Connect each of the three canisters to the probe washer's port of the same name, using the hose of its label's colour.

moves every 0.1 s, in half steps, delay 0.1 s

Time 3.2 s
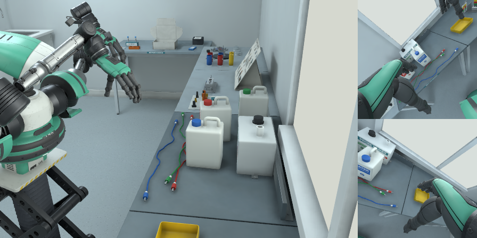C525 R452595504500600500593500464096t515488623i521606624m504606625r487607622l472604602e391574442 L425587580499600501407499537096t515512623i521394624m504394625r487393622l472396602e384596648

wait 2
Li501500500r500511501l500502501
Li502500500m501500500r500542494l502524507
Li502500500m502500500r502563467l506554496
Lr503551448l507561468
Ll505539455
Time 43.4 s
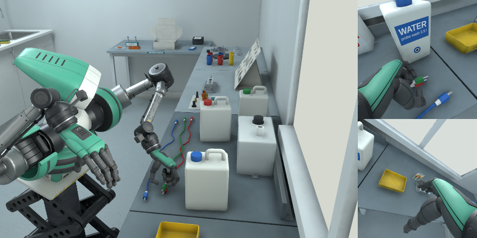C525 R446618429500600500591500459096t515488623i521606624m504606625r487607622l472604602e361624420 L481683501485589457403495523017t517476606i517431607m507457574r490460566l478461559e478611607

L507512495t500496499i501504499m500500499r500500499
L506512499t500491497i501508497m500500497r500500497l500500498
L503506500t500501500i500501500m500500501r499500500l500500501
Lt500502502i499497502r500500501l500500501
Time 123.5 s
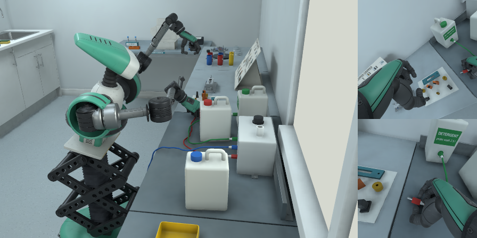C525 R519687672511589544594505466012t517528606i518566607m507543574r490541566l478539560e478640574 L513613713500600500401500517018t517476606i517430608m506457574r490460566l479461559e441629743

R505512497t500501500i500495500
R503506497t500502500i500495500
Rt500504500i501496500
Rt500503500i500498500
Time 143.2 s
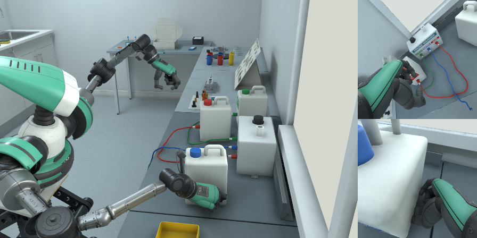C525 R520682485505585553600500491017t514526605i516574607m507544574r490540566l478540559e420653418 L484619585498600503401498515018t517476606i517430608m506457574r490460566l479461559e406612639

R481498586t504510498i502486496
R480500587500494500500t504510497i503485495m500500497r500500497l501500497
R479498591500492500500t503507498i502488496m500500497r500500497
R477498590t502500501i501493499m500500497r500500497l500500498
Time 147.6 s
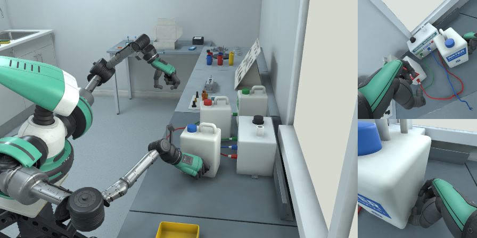C525 R511682527512585552597500477018t519524606i517570607m507544574r491540566l479540559e433654438 L484619585498600503401498515018t517476606i517430608m506457574r490460566l479461559e406612639

R488504542t504496502
R488504542500498500500t503496502
R488502542500500500500t502496502
R487502544
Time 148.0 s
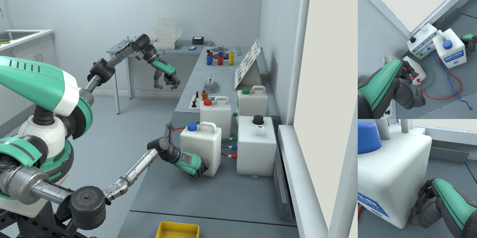C525 R511682529514585551597500474019t520523607i517570607m507544574r491540566l479540559e434654440 L484619585498600503401498515018t517476606i517430608m506457574r490460566l479461559e406612639

R489502545498498499500t501497501
R490502544498498499500t500499500
R488502542499498502500
R491502539t499501500
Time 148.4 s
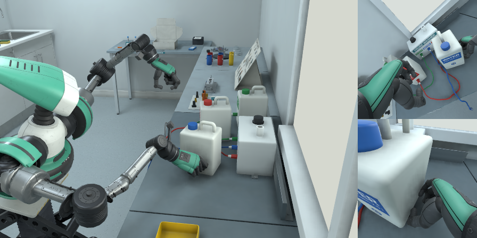C525 R510682532516585550595500470022t520521607i517571607m507544574r491540566l479540559e435654442 L484619585498600503401498515018t517476606i517430608m506457574r490460566l479461559e406612639

Rt498502500i501495501
Rt497503499
hold
Ri501494501
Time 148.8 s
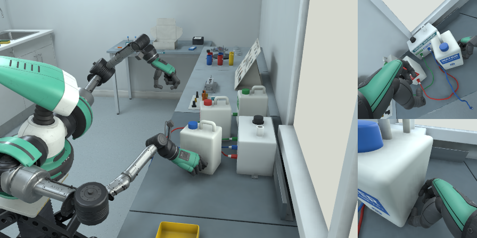C525 R510682533516585550596500470019t517523606i517571607m507544574r491540566l479540559e435654443 L484619585498600503401498515018t517476606i517430608m506457574r490460566l479461559e406612639

R492504525500494500500
R492504522
hold
hold
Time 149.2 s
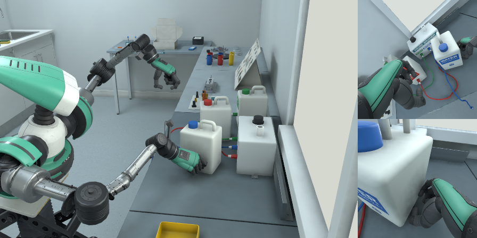C525 R510682534516585550596500471018t517524606i517570608m507544574r491540566l479540559e435654444 L484619585498600503401498515018t517476606i517430608m506457574r490460566l479461559e406612639

hold
Ri501495499
hold
hold
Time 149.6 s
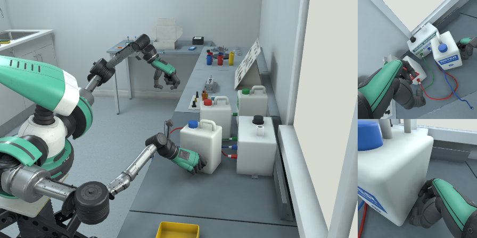C525 R510682535515585550596500471017t517524606i517569608m507544574r491540566l479540559e435654444 L484619586498600503401498515018t517476606i517430608m506457574r490460566l479461559e406612639

hold
Ri501497499
Ri501498499
hold
R496498505i501499500
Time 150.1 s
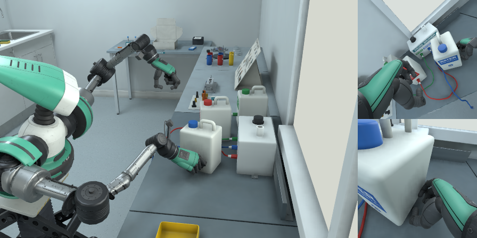C525 R509682535515585551596500472017t517524606i517568607m507544574r491540566l479540559e435654444 L484619586498600503401498515018t517476606i517430608m506457574r490460566l479461559e406612639

R492488491
R489474473
R486462454i500501500
R487462450500502503500i499502500
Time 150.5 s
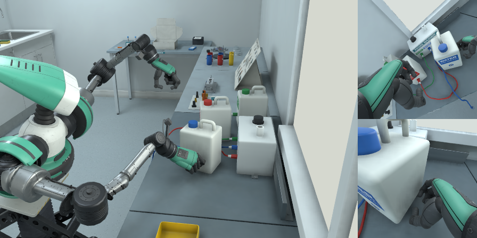C525 R507678530515585551596500473017t517524606i518568607m507544574r491540566l479540559e434652439 L484620586498600502401498515018t517476606i517430608m506457574r490460566l479461559e406612639

R489472463505506509500i499502500
R491484480510512516500
R487488484513518521500i500501500
R481486482515522526500
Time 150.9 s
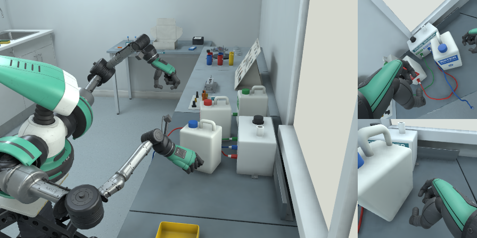C525 R505674525511583555593511465018t517524606i517570607m507544574r491540566l479540559e432651435 L484620586498600502401498515018t517476606i517430608m506457574r490460566l479461559e406612639

R474484481517522527500
R470484483517522527500
R464484483517522527500
R462484487517522527500
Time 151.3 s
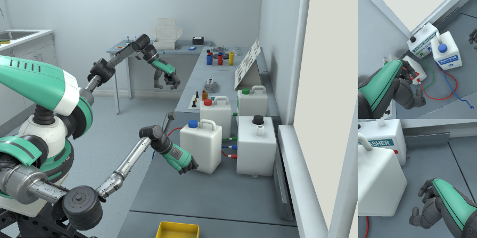C525 R499670521505577563582533454018t517524606i517570607m507544574r491540566l479540559e431650433 L484620586498600502401498515018t517476606i517430608m506457574r490460566l479461559e406612639

R458486488517522527500
R454486490517522527500
R452488492517522527500
R452488492517522527500
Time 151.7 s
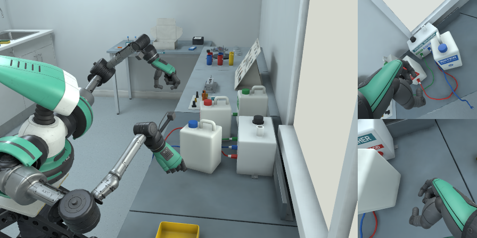C525 R489667519502570572566553446018t517524606i517570607m507544574r491540566l479540559e429651430 L484620586498600502401498515018t517476606i517430608m506457574r490460566l479461559e406612639

R448490494517522527500
R446492497517522527500
R444492498517522527500
R443492500515522528500e489504485
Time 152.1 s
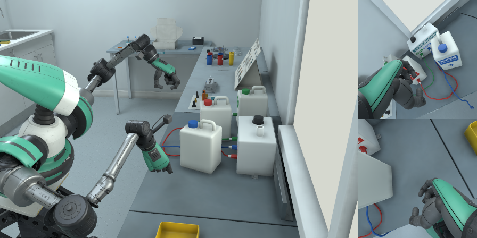C525 R478665518502561579545570445018t517524606i517570607m507544574r491540566l479540559e427653427 L484620586498600502401498515018t517476606i517430608m506457574r490460566l479461559e406612639

R442496501515522528500
R441498506517522527500
R440502510517522527500
R439504511515522526500
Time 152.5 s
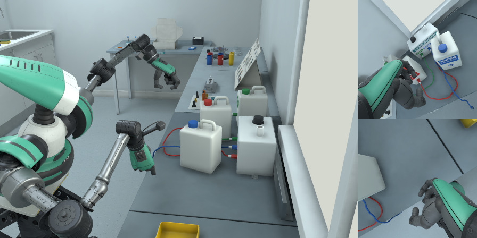C525 R466664520505552585521583448018t517524606i517570607m507544574r491540566l479540559e424656424 L484620586498600502401498515018t517476606i517430608m506457574r490460566l479461559e406612639

R439506514515522526500
R439510520515522526500
R443516525517524527500
R445522529517524527500
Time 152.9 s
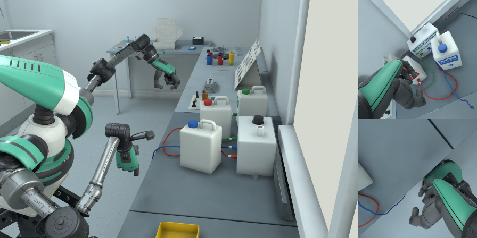C525 R452667524512543590493590458018t517524606i517570607m507544574r491540566l479540559e422660423 L484620586498600502401498515018t517476606i517430608m506457574r490460566l479461559e406612639

R449528533514524527500
R457528530512520523500
R476516519507510514500
hold
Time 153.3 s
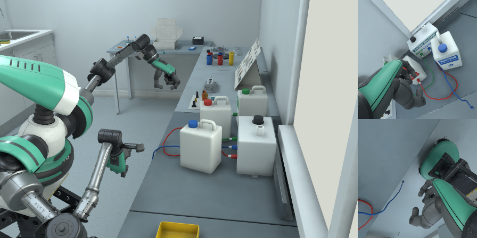C525 R446671529517538591477591466018t517524606i517570607m507544574r491540566l479540559e421666424 L484620586498600502401498515018t517476606i517430608m506457574r490460566l479461559e406612639

R499500502502500501500
hold
hold
R484516516505510509500
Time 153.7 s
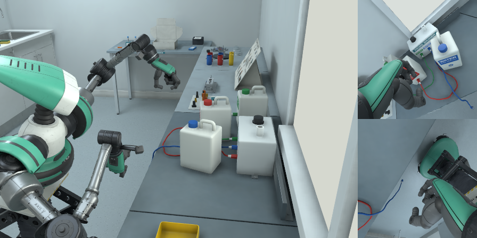C525 R445671529517538591476591466018t517524606i517570607m507544574r491540566l479540559e421666424 L484620586498600502401498515018t517476606i517430608m506457574r490460566l479461559e406612639

R470534533512520520500
R464546543514524527500
R469548544514524527500
R474550544512524526500
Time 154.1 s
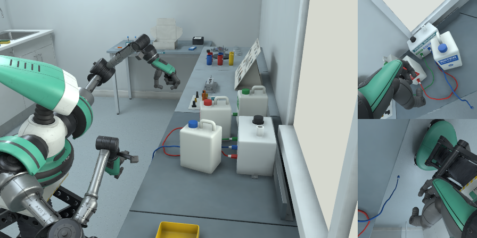C525 R440679537525534591457588479018t517524606i517570607m507544574r491540566l479540559e419673427 L484620586498600502401498515018t517476606i517430608m506457574r490460566l479461559e406612639

R477554543514524524500
R481556542514524524500
R485558540514524527500
R488562539514524527500
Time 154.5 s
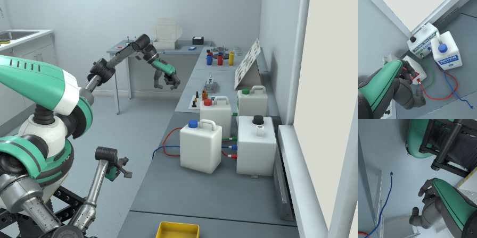C525 R436690546535531589439579497018t517524606i517570607m507544574r491540566l479540559e415683431 L484620586498600502401498515018t517476606i517430608m506457574r490460566l479461559e406612639

R492566538512526526500
R495566535512526526500
R497566532512524526500
R500570528512524526500
